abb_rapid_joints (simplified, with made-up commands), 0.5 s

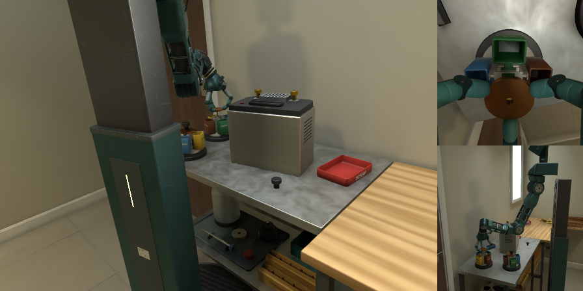R joints -28 20 92 -42 -106 -106, 473 130 131, 0 0 -100, -49 87 0, 50, tips 0 -34 141, 28 16 141, -28 16 141. Torso joints 771. Base. Camera -628 -611 470, 77 52 -36, 53 -84 -9
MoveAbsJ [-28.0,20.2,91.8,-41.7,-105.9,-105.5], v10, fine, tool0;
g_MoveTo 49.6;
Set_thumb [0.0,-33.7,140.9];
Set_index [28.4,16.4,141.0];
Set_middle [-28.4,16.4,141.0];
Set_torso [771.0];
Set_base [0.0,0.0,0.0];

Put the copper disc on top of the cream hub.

MoveAbsJ [-27.9,19.9,90.1,-41.3,-104.4,-104.2], v20, fine, tool0;
g_MoveTo 34.3;
Set_thumb [0.0,-31.2,140.5];
Set_index [26.5,13.4,139.9];
Set_middle [-26.0,14.2,139.9];
